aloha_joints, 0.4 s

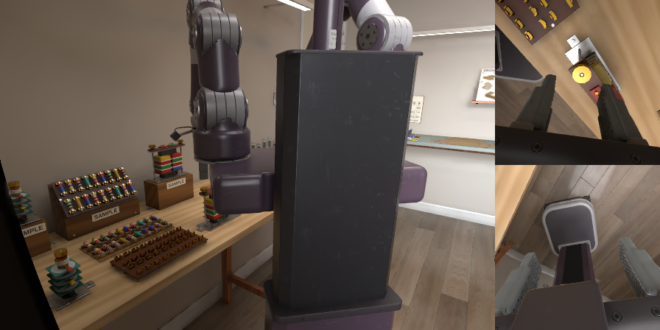R joints -17 1 24 120 0 35 17, 335 -102 303, 0 0 -100, 0 -100 0, 94. L joints 8 10 42 105 0 22 -99, 371 230 205, 1 0 -100, 100 -2 1, 50. Torso joints 817. Base. Camera -638 240 498, 95 -15 -26, -16 -99 0
[0.132, 0.176, 0.737, 1.838, 0.004, 0.379, -1.728, 0.53, -0.305, 0.025, 0.414, 2.086, 0.000, 0.618, 0.305, 1.00, 0.817, 0.000, 0.000, 0.000]

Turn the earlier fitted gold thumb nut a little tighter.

[0.134, -0.039, 0.714, 2.032, 0.001, 0.427, -1.469, 1.00, -0.305, 0.025, 0.414, 2.086, 0.000, 0.618, 0.305, 1.00, 0.816, 0.000, 0.000, 0.000]
